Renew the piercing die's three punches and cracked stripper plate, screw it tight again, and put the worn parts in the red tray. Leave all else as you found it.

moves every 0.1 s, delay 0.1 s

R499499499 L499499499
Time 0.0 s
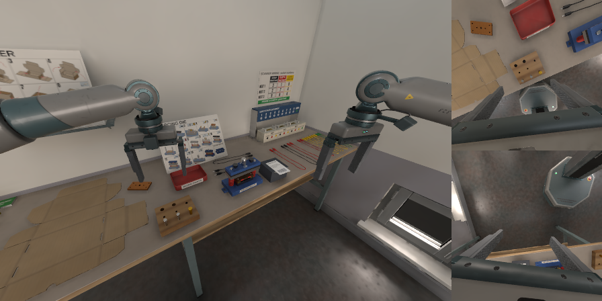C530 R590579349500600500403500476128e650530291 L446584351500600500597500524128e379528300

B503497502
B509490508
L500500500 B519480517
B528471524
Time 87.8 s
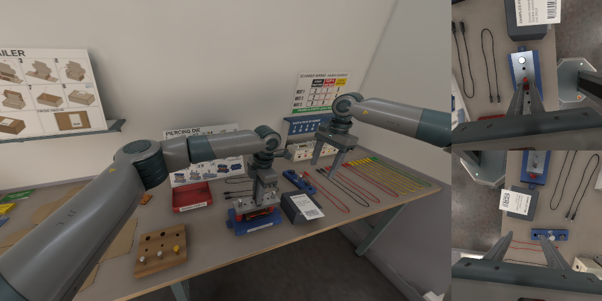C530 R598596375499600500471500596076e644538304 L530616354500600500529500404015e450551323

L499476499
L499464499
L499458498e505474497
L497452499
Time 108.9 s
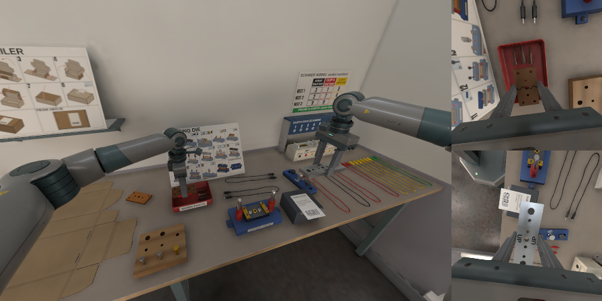C530 R599595375500600500471500596054e644537303 L451628377500600499529500404056e394559313

L499498498
hold
hold
hold
L500506498
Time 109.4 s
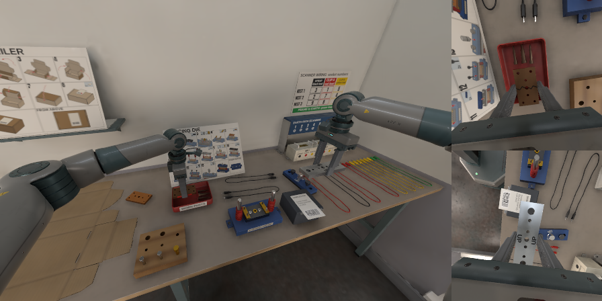C530 R599595375500600500471500596054e644537303 L451628377500600500529500404056e394560313

L499516498
L499524498
L499526498
L499521498
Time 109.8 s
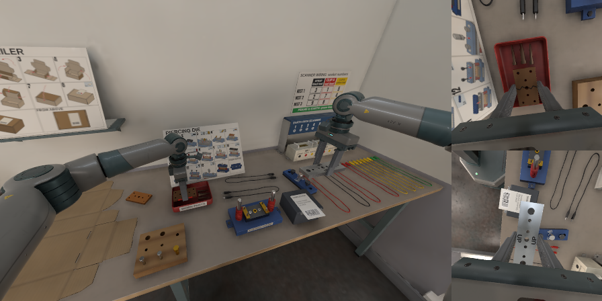C530 R599595375500600500471500596054e644537303 L451635377500600500529500404056e394564313

L499516498
hold
L499504498500500500511
hold
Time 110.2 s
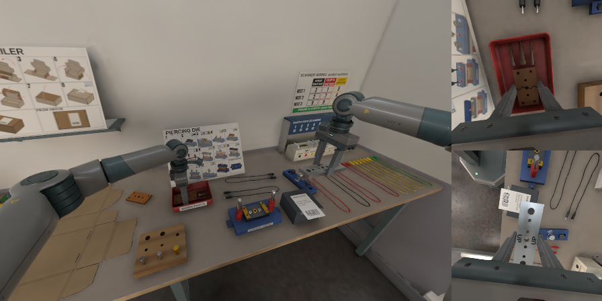C530 R599595375500600500471500596054e644537303 L451640377500600500529500404058e395566313

hold
hold
hold
hold
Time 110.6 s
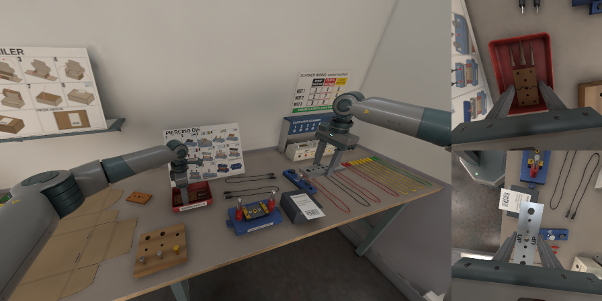C530 R599595375500600500471500596054e644537303 L451640377500600500529500404067e395567313

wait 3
L497486499
L492473499
L478464500500505500500e490480496
L464464500500510500513e481479491
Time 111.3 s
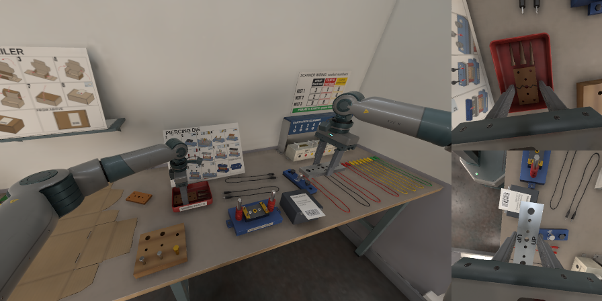C530 R599595375500600500471500596054e644537303 L449635377500600500528500404067e393564313

L450471501500514500500e475483487
L441481501500516500500e471488484
L436487502500517500500
L434490503500517500500
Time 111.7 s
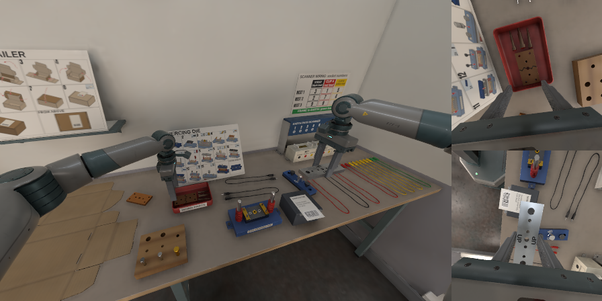C530 R599597375500600500471500596054e645538303 L435629378500600500514500401080e384560308

L434490502500517500500
L434491502500517500500
L433491502501517500500
L435493502501517500500
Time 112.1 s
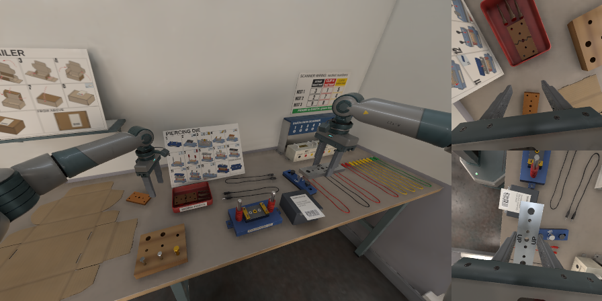C530 R599596375500600500471500596054e645538303 L414626379500600500495500400080e375559302

Re498498502 L442499501501516500500e486498489
L452507501500513500500
L467515500500509501500
L481518500
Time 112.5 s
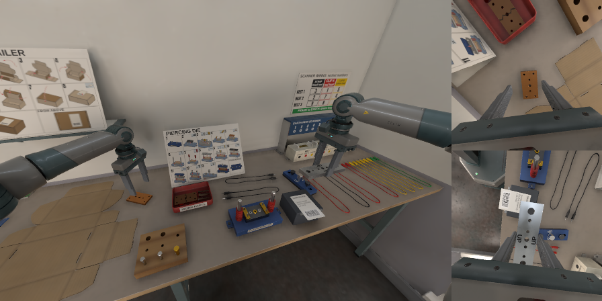C530 R599596375500600500471500596054e645537303 L396626380501600500479500402080e371559298

L491515499
hold
hold
hold
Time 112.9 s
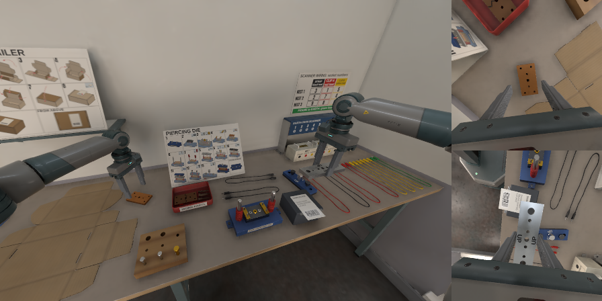C530 R599596375500600500471500596054e645537303 L393630381500600500476500403080e370560298

hold
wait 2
L502506495
L505513493500499499500
L505522493
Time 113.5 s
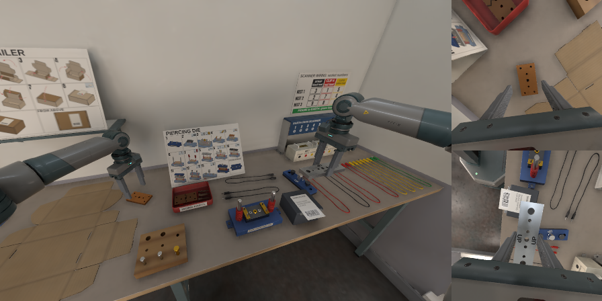C530 R599596375500600500471500596054e645537303 L394631380499600500476500403080e370562297

L503526495
L501524497
L500518498
L499511498
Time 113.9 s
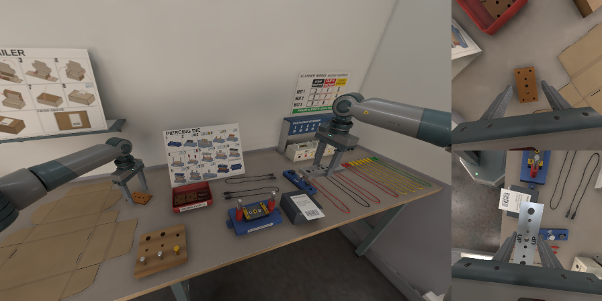C530 R599596375500600500471500596054e645537303 L395639379500600500477500403080e370566297

hold
hold
hold
L500499499501500500460
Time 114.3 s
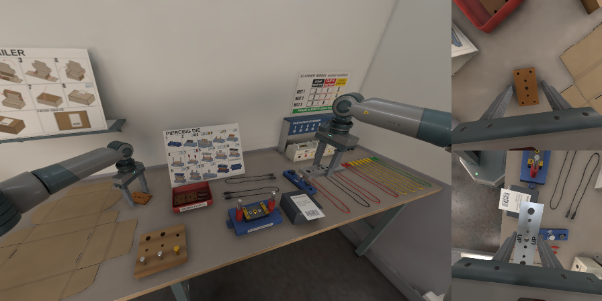C530 R599596375500600500471500596054e645537303 L395642379500600500477500403080e370567297

L500499499501500500460
L499499498500500500460
L499499498500500500490
L499499498500500500490
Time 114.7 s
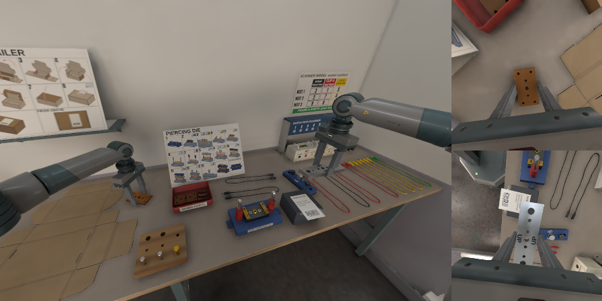C530 R599596375500600500471500596054e645537303 L395642379500600500477500403056e370567297

L499499498501500500490
hold
hold
hold
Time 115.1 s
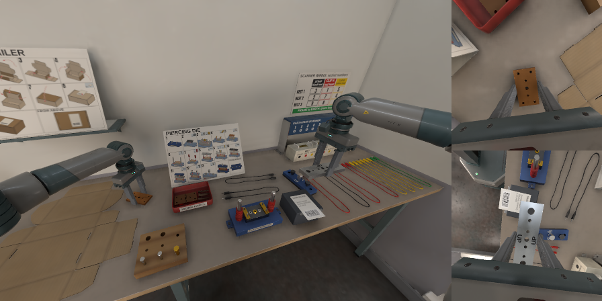C530 R599596375500600500471500596054e645537303 L395642379500600500477500403056e370567297

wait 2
L503485498
L509470497500500500500e503483504
L524457494500498500500
L540452491500496500500
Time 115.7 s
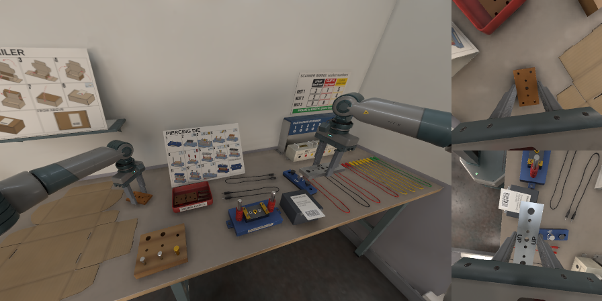C530 R599596375500600500471500596054e645537303 L396637378500600500477500403056e370563297

L554456488500494500500
L561461487500494500500
L565467486500493499500
L566472485500492499500e524487519
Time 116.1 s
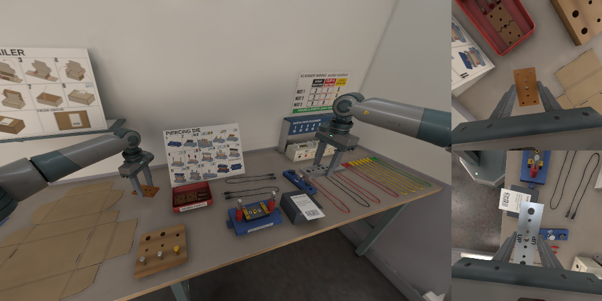C530 R599596375500600500471500596054e645537303 L413624376500600500483500401056e373557300

L567475485500491499500e527487520
L569478485500492500500e531487521
L569479484500492500500e534489522
L569480484500492500500e535490521
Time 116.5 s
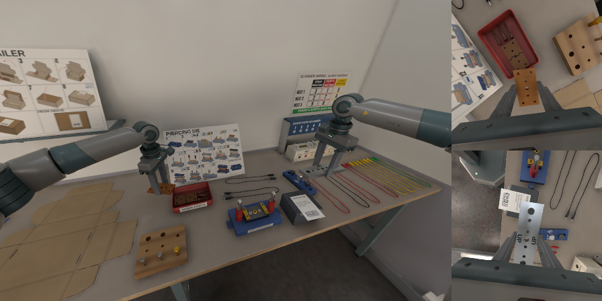C530 R599596375500600500471500596054e645538303 L435617372500600500492500400056e382553306

L569479485500492499500e539489522
L569480484500492499500
L569480485500492499500
L569480485500492500500
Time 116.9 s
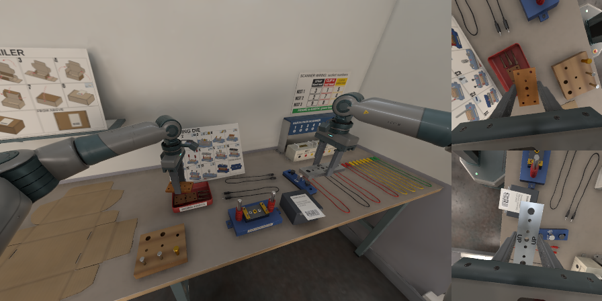C530 R599595375500600500471500596054e645537303 L457611367500600500501500400056e394549313

L569482484500492500500
L570485484500492500500e553490518
L570488484500492499500e554490516
L571491484501492499500
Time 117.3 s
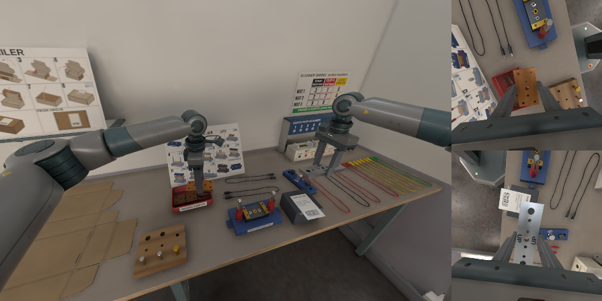C530 R599595375500600500471500596054e644537303 L482606362500600500511500401056e409546318

L571495484501492500500
L571497484500492500500
L571497484500492500500
L571497484500492499500
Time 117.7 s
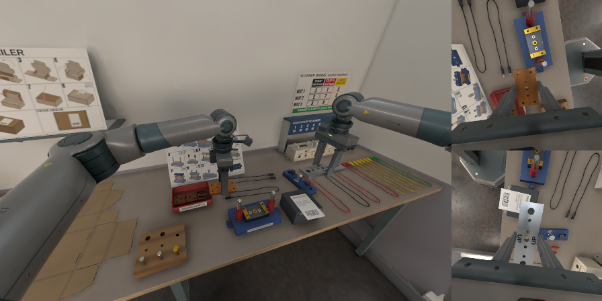C530 R599595375500600500471500596054e644537303 L502606359499600500519500402056e428545322

L569497484501492499500e563499502
L564500485501493499500e562499500
L548510488501495500500e546505498
L531522492e532514499
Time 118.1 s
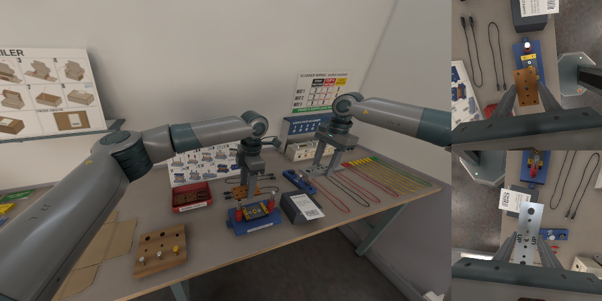C530 R598596375500600500471500596054e644537303 L524606355500600500528500404056e447545323

L514532495e515521500
L505536498500499499500e506525501
L500535498e502522501
L500530498
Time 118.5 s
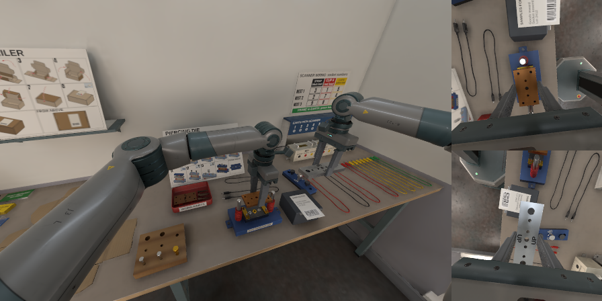C530 R598596375500600500471500596054e644537303 L530617353500600500530500404056e450551323

L499519497
hold
L499501498
hold
